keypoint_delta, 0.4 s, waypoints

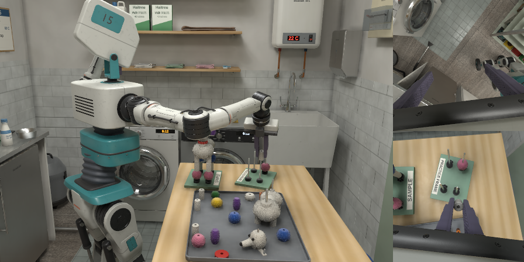R 273 455 1366, 13 92 38, 95 0 -32, 21. L -484 183 2041, 0 100 0, 68 0 -73, 128. Base. Camera 621, 0 25 97, 100 -1 0

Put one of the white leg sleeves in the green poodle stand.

R517492575494516448475516454 L500500500 B500500500
